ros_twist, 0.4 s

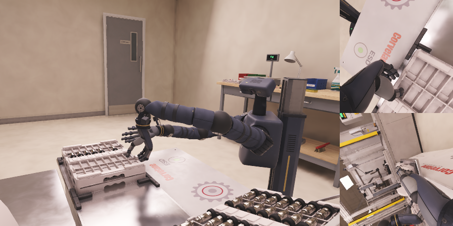R 660 289 850, 16 75 65, 74 34 -58, 28, tips 56 104 74, 26 141 101, 5 153 102, -18 145 97, -40 123 85. L 602 496 759, 58 24 -78, 71 31 63, 32, tips 16 -22 124, 21 -69 125, 4 -69 125, -12 -68 122, -28 -70 110. Camera 260 1369 1158, 21 -95 -21, -97 -22 4

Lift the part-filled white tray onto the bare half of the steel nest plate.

right_twist: {linear: {x: -0.001, y: -0.001, z: 0.001}, angular: {x: 0.00, y: 0.00, z: 0.00}}
right_gripper: {position: 0.028}
right_thumb: {thumb_x: 0.000, thumb_y: 0.000, thumb_z: 0.000}
right_index: {index_x: 0.000, index_y: 0.000, index_z: 0.000}
right_middle: {middle_x: 0.000, middle_y: 0.000, middle_z: 0.000}
right_ring: {ring_x: 0.000, ring_y: 0.000, ring_z: 0.000}
right_little: {little_x: 0.000, little_y: 0.000, little_z: 0.000}
left_twist: {linear: {x: 0.000, y: -0.006, z: 0.008}, angular: {x: 0.09, y: -0.21, z: 0.00}}
left_gripper: {position: 0.022}
left_thumb: {thumb_x: -0.001, thumb_y: -0.006, thumb_z: -0.001}
left_index: {index_x: 0.000, index_y: 0.003, index_z: 0.001}
left_middle: {middle_x: 0.000, middle_y: 0.003, middle_z: -0.001}
left_ring: {ring_x: 0.000, ring_y: 0.000, ring_z: 0.000}
left_little: {little_x: 0.000, little_y: 0.003, little_z: 0.000}
